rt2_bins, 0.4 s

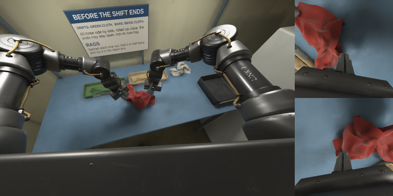R 528 -53 78, -1 9 -100, 18 98 8, 2. L 502 136 77, 7 -18 -98, -59 78 -18, 3. Base. Head -3 57. Camera 120 -4 667, 54 -3 -84, -5 -100 0

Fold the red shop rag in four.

0 121 116 161 131 134 76 255 116 126 159 122 138 172 254 128 128 128 128 128
